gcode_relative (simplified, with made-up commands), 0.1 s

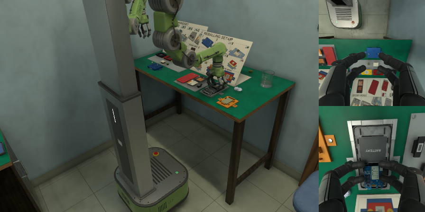R 489 -150 823, 0 0 -100, 0 100 0, 27, tips 18 -22 131, 18 22 131, -18 24 131, -18 -24 131. L 352 429 1086, 0 -1 -100, 1 100 -1, 29, tips 18 23 146, 18 -23 146, -18 -22 146, -18 23 146. Base. Camera -580 -1045 1585, 47 69 -54, 79 -60 -8

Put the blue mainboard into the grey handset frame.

T1 G91 G1 X0.5 Y-0.1 Z-2.3 A0.0 B0.0 C0.0 S27.5
T2 G91 G1 X0.0 Y0.0 Z0.0 A0.0 B0.0 C0.0 S29.5
